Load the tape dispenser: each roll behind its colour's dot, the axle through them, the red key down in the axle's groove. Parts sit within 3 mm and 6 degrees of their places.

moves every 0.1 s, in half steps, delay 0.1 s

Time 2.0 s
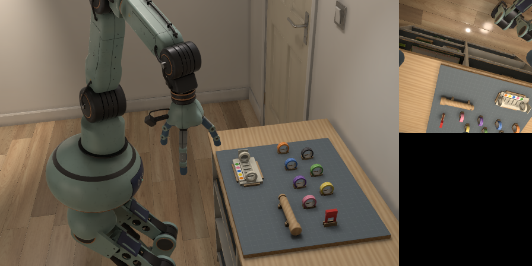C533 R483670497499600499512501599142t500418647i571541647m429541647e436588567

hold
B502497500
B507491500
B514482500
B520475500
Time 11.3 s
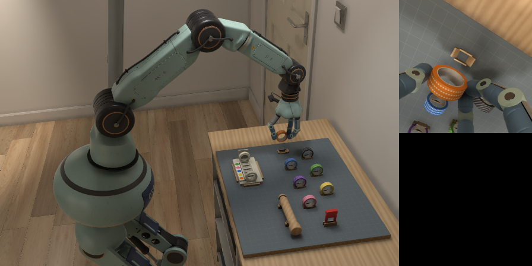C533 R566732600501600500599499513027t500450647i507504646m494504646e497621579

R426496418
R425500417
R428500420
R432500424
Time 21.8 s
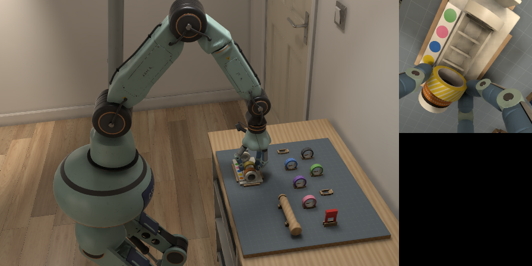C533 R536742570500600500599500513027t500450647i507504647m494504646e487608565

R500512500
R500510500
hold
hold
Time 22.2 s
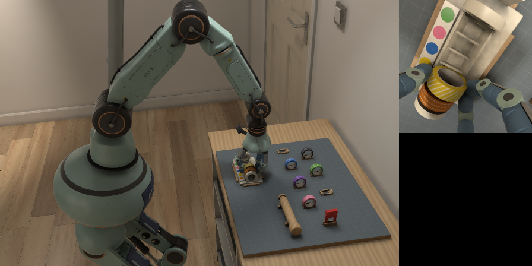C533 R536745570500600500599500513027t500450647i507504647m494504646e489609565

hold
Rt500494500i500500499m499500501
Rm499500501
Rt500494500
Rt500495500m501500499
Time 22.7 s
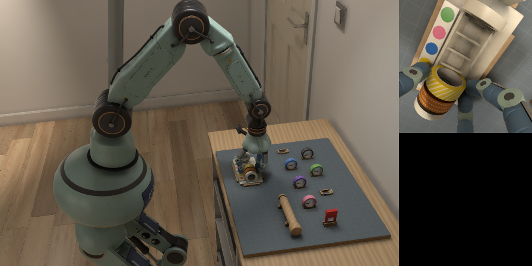C533 R536745570500600500599500513031t500446647i507504647m492504647e489609565

Rm501500499
hold
hold
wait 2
R503486500
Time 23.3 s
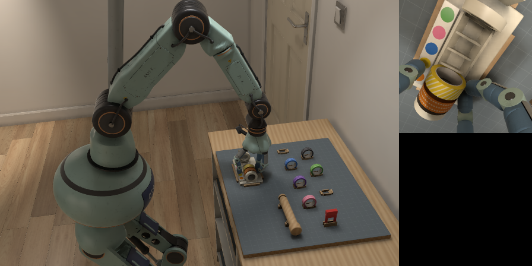C533 R536745570500600500599500513034t500441647i507504646m492504647e489609565

R507470502
R514450503
R524442505
R552460514
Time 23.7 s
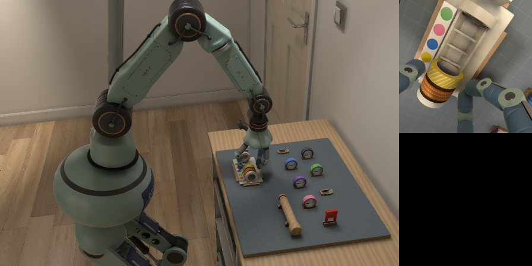C533 R538739570500600500599500513034t500441647i507504646m492504647e485607565

R579488522
R593506526t500501500
R593508526
R587508525
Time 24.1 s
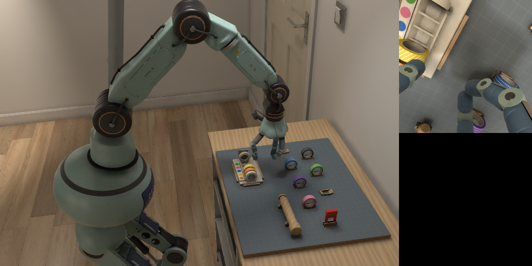C533 R553734574499600500599501512034t500441647i507504646m492504647e490611566

R576508522
R560506517
R542504513
R522502506
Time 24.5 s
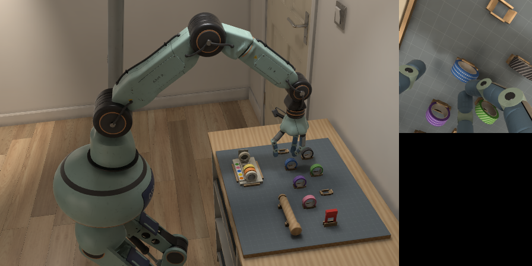C533 R570735579499600500599501513034t500442647i507504646m492504647e500622569

R510500502
hold
R500500500
hold
hold
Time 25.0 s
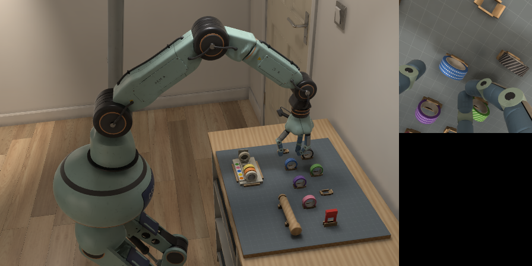C533 R573736580500600500599500512034t500442647i507504646m492504647e501624570

R504518499
R509536497
R507542499
R504540499
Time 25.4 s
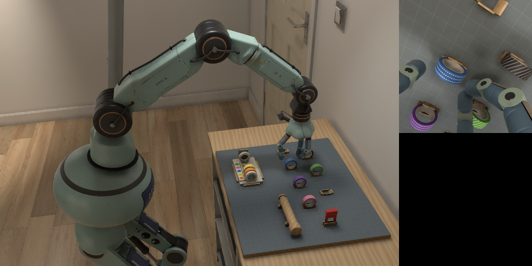C533 R574741580500600500599500513034t500442647i507504646m492504647e503627570

R499536499
R499530499
R499516499
hold
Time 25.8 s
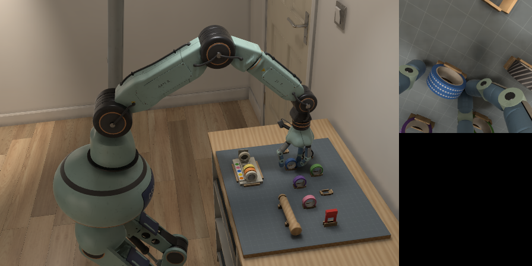C533 R574748580500600500599500513034t500442647i507504646m492504647e506631570

R500500500
hold
Rt500507500i496498498m504498498
hold
Rt500507500i496498498m504498498
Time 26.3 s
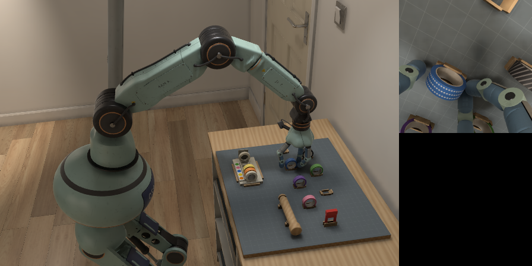C533 R574748579500600500599500513032t500444647i507504646m493504647e506632570

Rt500507500i496498498m504498498
Rt500507500
hold
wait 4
R500476500
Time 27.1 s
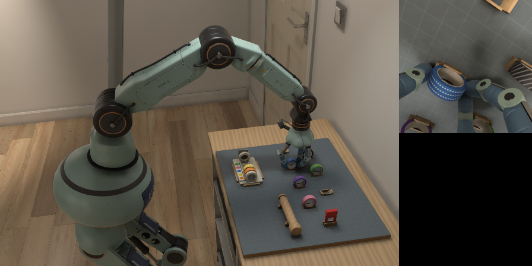C533 R574748579500600500599500513027t500450647i506504646m493504647e506632570

R497450500
R489430500
R473428498
R442448494
